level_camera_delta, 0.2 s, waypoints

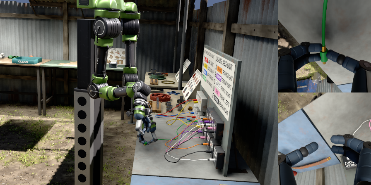R 55 574 1433, 24 96 -10, 41 -1 91, 24, tips 0 -21 129, 12 20 131, -12 20 130. L 77 730 1652, -9 99 -13, 84 0 -55, 7, tips 0 11 126, 12 -12 129, -12 -13 130. Base. Camera 766, 1 24 97, 100 -5 0

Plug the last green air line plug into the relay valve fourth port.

R500500499500499501499t500500499i500501500m500500500 L553426567500452500493t500484488i500513493m500515492 B500500500
